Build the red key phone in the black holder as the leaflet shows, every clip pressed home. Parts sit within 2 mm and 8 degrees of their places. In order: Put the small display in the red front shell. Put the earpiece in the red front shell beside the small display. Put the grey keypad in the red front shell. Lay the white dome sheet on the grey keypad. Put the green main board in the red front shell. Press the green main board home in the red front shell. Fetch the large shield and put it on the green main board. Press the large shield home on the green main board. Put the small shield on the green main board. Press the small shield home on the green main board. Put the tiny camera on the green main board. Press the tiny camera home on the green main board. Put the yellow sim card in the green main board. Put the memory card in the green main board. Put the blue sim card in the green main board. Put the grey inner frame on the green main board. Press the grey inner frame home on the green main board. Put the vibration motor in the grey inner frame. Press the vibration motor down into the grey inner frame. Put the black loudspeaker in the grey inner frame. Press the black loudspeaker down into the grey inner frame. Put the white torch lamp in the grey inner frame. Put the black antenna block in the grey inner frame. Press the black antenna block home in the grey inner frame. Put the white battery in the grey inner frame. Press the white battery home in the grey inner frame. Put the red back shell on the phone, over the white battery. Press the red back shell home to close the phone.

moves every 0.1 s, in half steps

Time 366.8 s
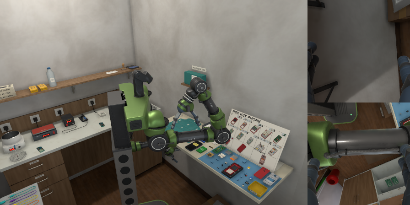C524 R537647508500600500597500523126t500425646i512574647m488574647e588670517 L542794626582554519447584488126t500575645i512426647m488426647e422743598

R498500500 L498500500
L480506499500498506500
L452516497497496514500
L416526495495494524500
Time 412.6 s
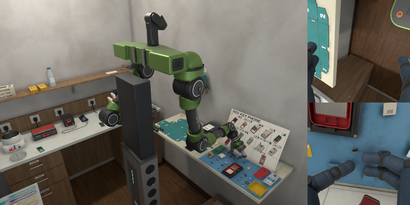C524 R633748552504600497424505565010t500486630i512513631m488513631e554678509 L492727601534589530434545440126t500575645i512426647m488426647e423646539

hold
hold
hold
R496502492500502498500
R495506484500504498500
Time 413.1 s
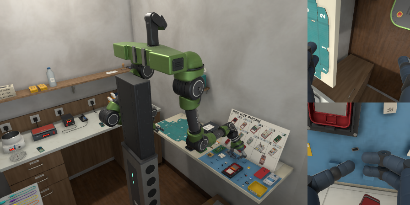C524 R634748552504600497424505565010t500486630i512513631m488513631e554678510 L492727601534589530434545440126t500575645i512426647m488426647e423646539

R495512482
R497516488
R500518494
R500518498
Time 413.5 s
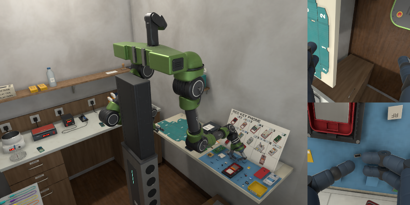C524 R633750550505600497425506566010t500486630i512513631m488513631e553678509 L492727601534589530434545440126t500575645i512426647m488426647e423646539

R500514500
R500510500
hold
hold
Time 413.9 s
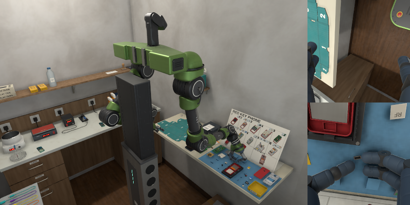C524 R633752550504600496425506566010t500486630i512513631m488513631e554678509 L492727601534589530434545440126t500575645i512426647m488426647e423646539

hold
hold
R498504500
R498508500500502502500
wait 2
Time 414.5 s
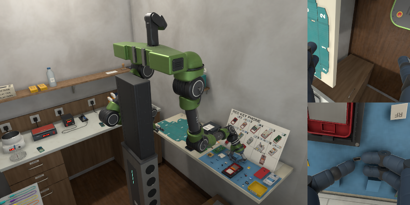C524 R633753550504600496425505566010t500486630i512513631m488513631e554678510 L492727601534589530434545440126t500575645i512426647m488426647e423646539

hold
hold
Rt500505500i500495500m500495500
hold
Rt500505500i500495500m500495500
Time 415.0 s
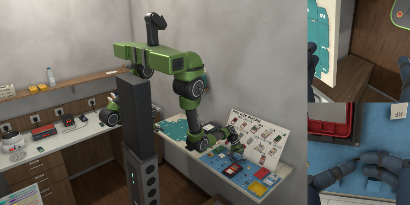C524 R633754550504600496426505567004t500489630i512510631m488510631e555678510 L492727601534589530434545440126t500575645i512426647m488426647e423646539

Rt500505500i500495500m500495500
Rt500501499i500499499m500499499
Rt500504498i500497498m500498499
Rt500503498i500497498m500498498
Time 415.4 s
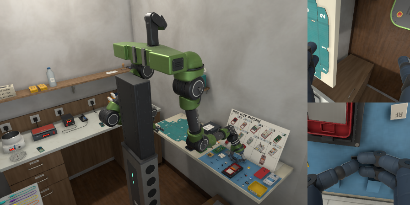C524 R633754550504600496426505567000t500492629i512507630m488506630e555678510 L492727601534589530434545440126t500575645i512426647m488426647e423646539

R500494498m500498499
R500490498i500498500
R498484498i500499500m500499500
R498486500
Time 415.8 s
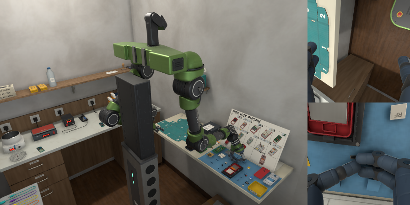C524 R633753550504600496426505567000t500494628i512505630m488505629e554678509 L492727601534589530434545440126t500575645i512426647m488426647e423646539

Rt500501500
R498494500
Rm500499500
hold
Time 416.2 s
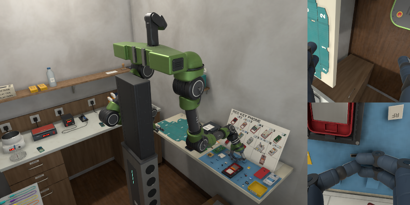C524 R633751550504600496426505567000t500494628i512505630m488505630e554678509 L492727601534589530434545440126t500575645i512426647m488426647e423646539

Ri500499500
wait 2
Rt500497500i500503500m500503500
Rt500493501i500507501m500507501
Rt500492501i500508501m500508501
hold
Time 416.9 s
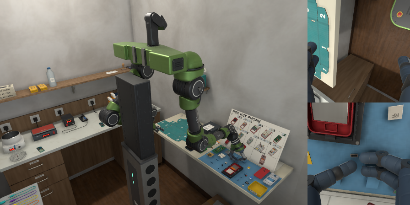C524 R633751550504600496426505567006t500488629i512511631m488511631e554678509 L492727601534589530434545440126t500575645i512426647m488426647e423646539

hold
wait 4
R500494500
R500488500500504500500
R500484498500526500500
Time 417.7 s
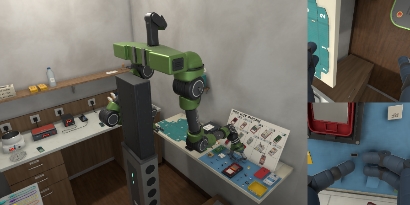C524 R633751550504600496426505567010t500486629i512513631m488513631e554678509 L492727601534589530434545440126t500575645i512426647m488426647e423646539

R498484498500552498500
R498488498500574498500
R498490496500584500500
R498492496500590500500
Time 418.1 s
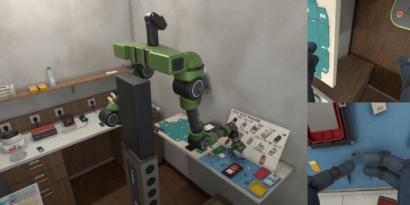C524 R633749550503600496445505583010t500486629i512513631m488513631e558677513 L492727601534589530434545440126t500575645i512426647m488426647e423646539

R498492496500590500500
R496494496500592500500
R496494496504590498500
R496494494513586491500
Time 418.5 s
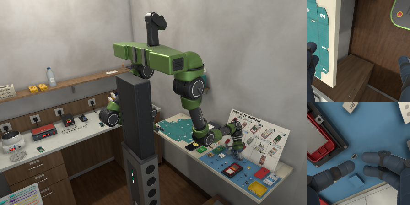C524 R633748549501600496495504600010t500486629i512513631m488513631e565674517 L492727601534589530434545440126t500575645i512426647m488426647e423646539

R494494492523582483500
R494496492529578476500
R492496492533578476500
R492496492533580478500
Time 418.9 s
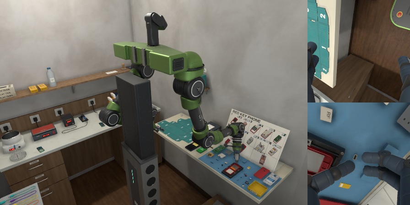C524 R632748549512599506536490593010t500486629i512513631m488513631e563675513 L492727601534589530434545440126t500575645i512426647m488426647e423646539

R494496494531584484500
R494496496529586490500
R496498496526586496500
R496498496524588501500
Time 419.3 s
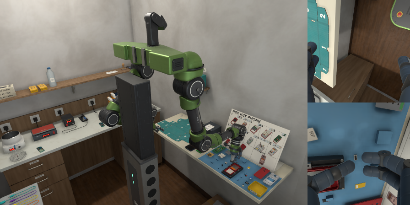C524 R632747548524596514571473565010t500486629i512513631m488513631e558677508 L492727601534589530434545440126t500575645i512426647m488426647e423646539

R498498496522588507500
R498496496517588513500
R498498496515588519500
R498498498511586525500
